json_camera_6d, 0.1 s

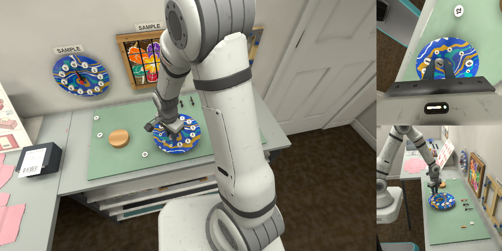R -71 44 780, 1 60 80, -76 -51 39, 22. Base. Head -7 53. Camera 747, 0 -60 -80
{"arm": {"position": [-0.071, 0.044, 0.780], "rotation": [-0.645, 0.617, -0.451, -0.764, -0.514, 0.390], "gripper": 0.022}, "base": [0.000, 0.000, 0.000], "head": [-0.119, 0.930]}

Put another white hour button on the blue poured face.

{"arm": {"position": [-0.076, 0.066, 0.786], "rotation": [-0.709, 0.567, -0.418, -0.705, -0.568, 0.424], "gripper": 0.000}, "base": [0.000, 0.000, 0.000], "head": [-0.117, 0.929]}
